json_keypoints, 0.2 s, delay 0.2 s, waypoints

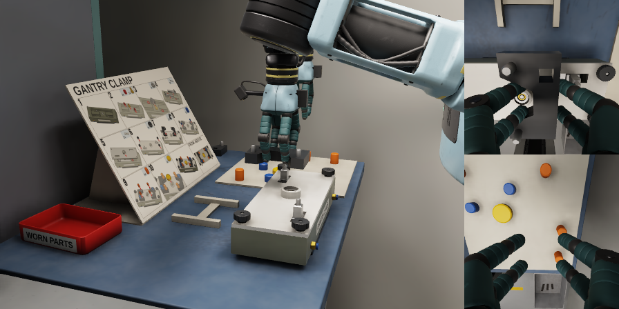R 446 -400 146, 0 1 -100, 3 -100 -1, 37, tips 18 -27 131, 19 27 131, -19 26 131, -19 -26 131. L 409 -36 131, 0 0 -100, -1 -100 0, 31, tips 19 23 130, 19 -24 131, -19 -25 131, -19 23 131. Base. Camera 200 834 370, 32 -91 -26, -94 -33 0
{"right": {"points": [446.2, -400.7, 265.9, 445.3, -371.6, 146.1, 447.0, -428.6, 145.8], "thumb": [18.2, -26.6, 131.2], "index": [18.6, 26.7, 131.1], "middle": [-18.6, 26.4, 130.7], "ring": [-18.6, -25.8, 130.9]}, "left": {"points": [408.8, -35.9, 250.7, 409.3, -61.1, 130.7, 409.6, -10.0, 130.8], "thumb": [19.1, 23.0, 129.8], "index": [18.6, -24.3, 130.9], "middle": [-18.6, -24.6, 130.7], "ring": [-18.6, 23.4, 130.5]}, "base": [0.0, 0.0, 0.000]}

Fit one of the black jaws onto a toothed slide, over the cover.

{"right": {"points": [445.6, -400.7, 266.2, 444.3, -371.6, 146.3, 446.6, -428.5, 146.0], "thumb": [17.9, -26.1, 131.0], "index": [18.6, 26.9, 131.0], "middle": [-18.6, 25.9, 130.7], "ring": [-18.6, -26.2, 131.0]}, "left": {"points": [375.2, -85.6, 235.6, 375.3, -104.1, 115.6, 375.4, -67.7, 115.6], "thumb": [18.9, -8.1, 114.4], "index": [18.6, 21.5, 102.0], "middle": [-18.6, 21.2, 101.8], "ring": [-18.6, -21.8, 101.9]}, "base": [0.0, 0.1, 0.000]}
